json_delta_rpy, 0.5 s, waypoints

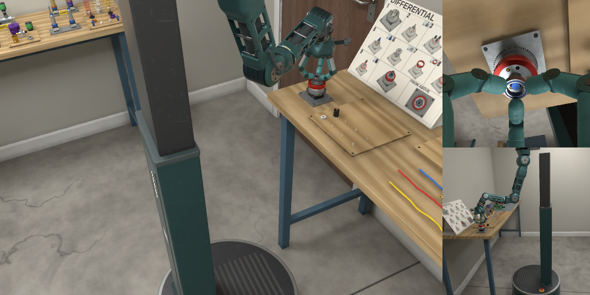R 453 224 73, 0 0 -100, -66 -75 0, 23, tips 0 -20 136, 17 10 136, -17 10 137. Base. Camera -255 -895 830, 23 75 -63, 94 -35 -6

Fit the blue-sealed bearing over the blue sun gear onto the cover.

{"arm": {"position": {"x": 0.0, "y": 0.0, "z": -10.8}, "grip": 0.06, "thumb": {"thumb_x": 0.0, "thumb_y": 4.0, "thumb_z": -2.2}, "index": {"index_x": -5.0, "index_y": -4.0, "index_z": -3.3}, "middle": {"middle_x": 6.0, "middle_y": -6.0, "middle_z": -4.2}}, "base": {"forward": -0.1, "left": 0.0, "turn_left": 0.0}}
